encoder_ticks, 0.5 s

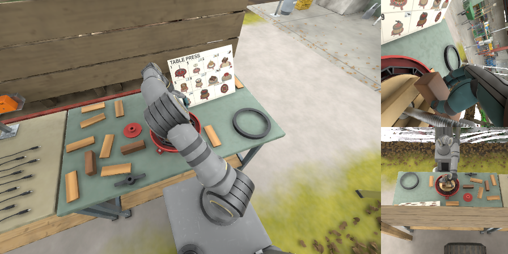R joints -36 48 -39 74 -3 86 86, 490 15 185, -34 10 -93, -1 -99 -10, 29, tips 14 19 104, 20 60 105, 6 60 105. Torso joints 586. Base. Camera 8 135 747, 54 -20 -82, -34 -94 0
1640,2591,1608,2890,2017,3022,3029,29,14,19,104,20,60,105,6,60,105,586,0,0,2048

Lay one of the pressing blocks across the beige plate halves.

1639,2596,1611,2898,2020,3010,3034,14,16,44,96,19,47,102,5,47,100,586,0,0,2048
